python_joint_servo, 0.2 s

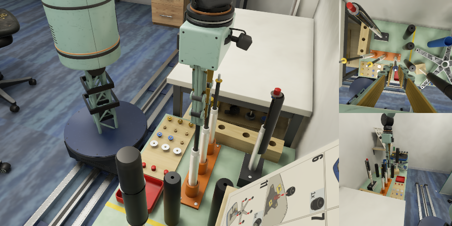R joints 85 49 101 0 30 -34, 93 -791 367, 0 0 -100, -78 -63 0, 21. Torso joints 218. Base. Camera -213 -1197 799, 36 67 -65, 88 -48 0
arm.servo_j([1.491, 0.854, 1.761, -0.001, 0.530, -0.597])
arm.gripper.move(0.021)
torso.move(0.218)
base.move(0.000, 0.000, 0.000)

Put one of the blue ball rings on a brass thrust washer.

arm.servo_j([1.491, 0.858, 1.763, -0.001, 0.521, -0.597])
arm.gripper.move(0.013)
